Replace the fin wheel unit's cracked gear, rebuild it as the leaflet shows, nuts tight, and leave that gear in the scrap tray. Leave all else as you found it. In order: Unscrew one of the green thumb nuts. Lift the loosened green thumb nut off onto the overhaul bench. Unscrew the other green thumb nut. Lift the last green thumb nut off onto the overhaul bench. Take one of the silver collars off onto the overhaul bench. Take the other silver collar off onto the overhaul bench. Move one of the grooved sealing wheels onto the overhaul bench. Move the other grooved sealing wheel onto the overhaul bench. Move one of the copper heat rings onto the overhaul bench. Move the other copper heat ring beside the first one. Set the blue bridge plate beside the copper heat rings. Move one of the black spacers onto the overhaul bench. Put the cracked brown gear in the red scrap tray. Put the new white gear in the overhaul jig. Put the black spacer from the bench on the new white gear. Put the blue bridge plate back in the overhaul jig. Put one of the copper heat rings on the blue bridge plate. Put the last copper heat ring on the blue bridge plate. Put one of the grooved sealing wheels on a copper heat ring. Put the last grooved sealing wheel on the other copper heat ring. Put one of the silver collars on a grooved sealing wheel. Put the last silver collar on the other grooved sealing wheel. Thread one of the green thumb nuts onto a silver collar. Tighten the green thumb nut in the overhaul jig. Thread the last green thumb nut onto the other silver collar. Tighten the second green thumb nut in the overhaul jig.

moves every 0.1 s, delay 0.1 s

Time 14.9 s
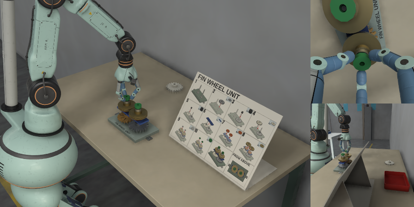C533 R473728617500600500404500529034t500475646i522510646m476513647e410609596

R500500500500557500500t500497500i502504500m500501500
R500499500500557500500
R500500500499558500500
R500500500499557500500
R500500500500558500500
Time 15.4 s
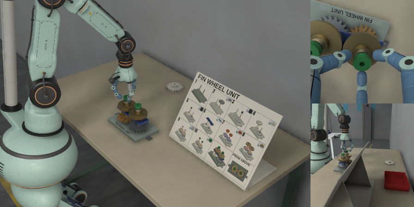C533 R473728617500600500470500595039t500472646i524514646m475514647e410609595

R500500500500558500500
R500500500500558500500
R500500500500558500500
R500500500500558500500
R500500500499558500500
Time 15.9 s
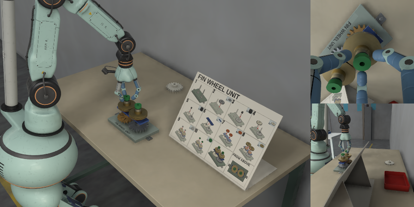C533 R473728617500600500570500571039t500472646i524514646m476514647e410609595

R500500500499557500500
R500500500500557500500
R500500500500558500500
R500500500500558500500
R500500500500558500500
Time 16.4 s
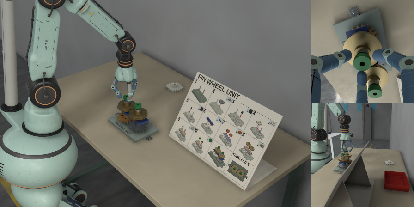C533 R473728617500600500593500462039t500472646i524514646m476514647e411609595

R500500500500558500500
R500500500499557500500
R500500500499557500500
R500500500500558499500
R500500500500558499500
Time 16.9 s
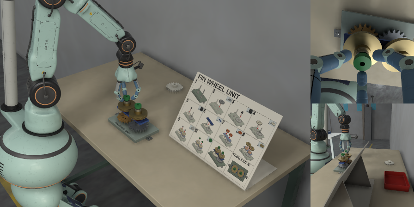C533 R473728617500600500521500402039t500472646i524514646m476514647e411609596

R500500500500558500500
R500500500499558500500
R500500500499558500500
R500500500500554500500
R500500500500534500500
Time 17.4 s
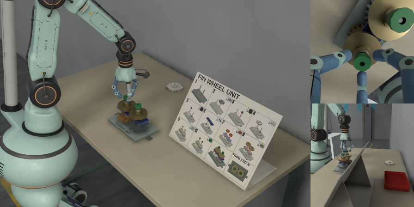C533 R473728617500600500424500434039t500472646i524514646m476514647e410609595

R500500500500513500500
hold
hold
R500500500500499500500t500504500i496498500m505498500
hold
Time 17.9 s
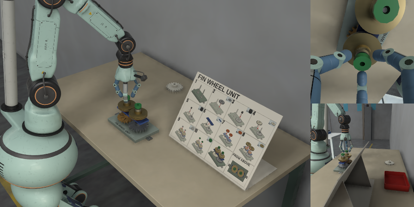C533 R473728617500600500413500451039t500473646i524514646m476513647e410609595

Rt500504500i496497500m505498500
Rt500504500i496497500m505497500
Rt500504500i496497500m505497500
Rt500504500i496498500m505497500
Rt500501500i497499499m503498499
R500501500500499500500t500505498i492496496m508495496
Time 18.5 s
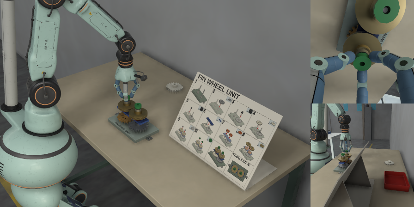C533 R473728617500600500413500451026t500479647i519511647m482511648e410609595

R500501500500490500500t500509495i487493493m513492492
R500500500500479500500t500510495i486492493m515492492
R500500500500463500500i487492493
R500500500500449500500m514493493
R501500500500442500500
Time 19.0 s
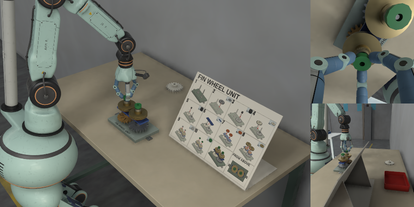C533 R473728617500600500432500426024t500480646i517510646m483509647e410609595

R501500500501441500500i488492494
R500499500501441501500
R500499500500441500500
R500500500500440500500
R500500500501441500500
